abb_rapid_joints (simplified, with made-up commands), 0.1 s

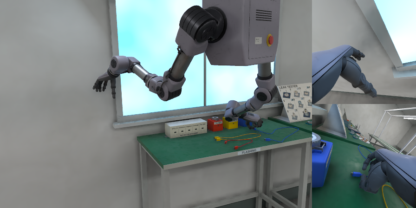R joints -2 23 60 -19 -93 146, 227 -607 12, -8 -33 -94, -79 -56 27, 4, tips 16 33 108, 22 60 109, 5 44 74, -11 40 66, -27 38 59. L joints 36 -13 79 -14 -65 3, 704 172 311, 23 0 -97, -97 0 -23, 96, tips 15 12 123, 26 -105 124, 5 -106 125, -16 -106 122, -40 -102 103. Torso joints 555. Base. Camera -568 1005 555, 71 -67 -21, -69 -72 -4
T_ROB_R: MoveAbsJ [-2.3,22.6,60.2,-18.7,-93.0,145.9], v10, fine, tool0;
T_ROB_R: g_MoveTo 3.8;
T_ROB_R: Set_thumb [15.5,33.1,108.2];
T_ROB_R: Set_index [22.1,60.3,109.2];
T_ROB_R: Set_middle [5.0,43.5,74.4];
T_ROB_R: Set_ring [-11.3,40.0,66.2];
T_ROB_R: Set_little [-27.0,37.5,59.5];
T_ROB_L: MoveAbsJ [36.5,-13.0,78.6,-13.9,-64.8,2.8], v10, fine, tool0;
T_ROB_L: g_MoveTo 96.0;
T_ROB_L: Set_thumb [15.1,12.0,123.1];
T_ROB_L: Set_index [25.9,-105.4,124.4];
T_ROB_L: Set_middle [5.0,-106.2,125.3];
T_ROB_L: Set_ring [-16.1,-106.3,121.7];
T_ROB_L: Set_little [-39.7,-102.0,103.2];
Set_torso [555.0];
Set_base [0.0,0.0,0.0];

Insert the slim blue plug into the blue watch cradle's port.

T_ROB_R: MoveAbsJ [0.6,21.7,54.4,-20.6,-91.7,146.9], v300, fine, tool0;
T_ROB_R: g_MoveTo 3.5;
T_ROB_R: Set_thumb [15.5,33.0,108.2];
T_ROB_R: Set_index [21.9,60.2,109.0];
T_ROB_R: Set_middle [5.0,43.5,74.5];
T_ROB_R: Set_ring [-11.3,40.0,66.3];
T_ROB_R: Set_little [-27.0,37.5,60.2];
T_ROB_L: MoveAbsJ [36.5,-13.1,78.6,-13.8,-64.9,2.8], v10, fine, tool0;
T_ROB_L: Set_thumb [15.0,12.0,123.1];
Set_base [-0.2,0.0,0.0];
